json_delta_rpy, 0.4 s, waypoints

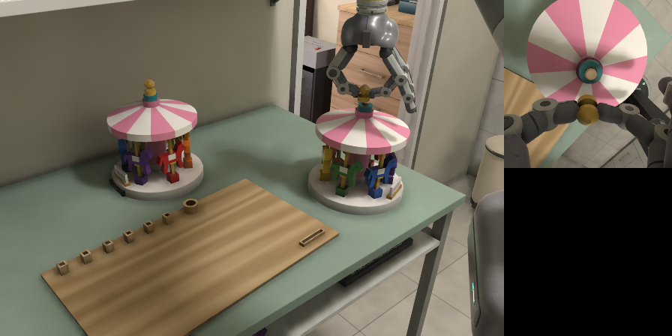R 374 -428 256, -4 0 -100, -100 -5 4, 18, tips 0 -22 157, 30 95 176, 0 19 159, -30 98 175. Base. Camera 273 569 635, 29 -82 -50, -94 -34 1

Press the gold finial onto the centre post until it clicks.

{"arm": {"position": {"x": -4.3, "y": -8.0, "z": -0.9}, "rotation": {"roll": -0.3, "pitch": 0.1, "yaw": -0.1}, "grip": 0.02, "thumb": {"thumb_x": 0.0, "thumb_y": 7.3, "thumb_z": -3.3}, "index": {"index_x": 0.0, "index_y": -0.4, "index_z": 0.2}, "middle": {"middle_x": 0.0, "middle_y": -12.9, "middle_z": -5.9}, "ring": {"ring_x": 0.0, "ring_y": -0.4, "ring_z": 0.2}}}
